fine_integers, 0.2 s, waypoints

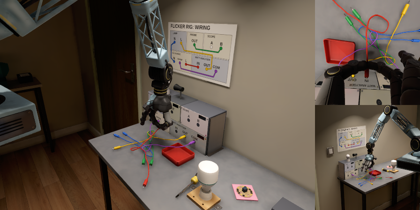R 700 -96 117, 3 5 -100, 13 99 5, 0, tips 0 -11 159, 30 95 176, 0 8 161, -30 95 176. Base. Camera -19 -688 620, 71 59 -38, 64 -77 -1
69995,-9589,11657,2015,31108,758,0,0,-1149,15876,3034,9467,17625,0,834,16139,-3034,9468,17616,0,0,0

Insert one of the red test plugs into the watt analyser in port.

72911,-9143,7386,2949,30964,643,0,0,737,14467,3034,9420,17586,0,-2166,13722,-3034,9414,17645,14,-1,-1
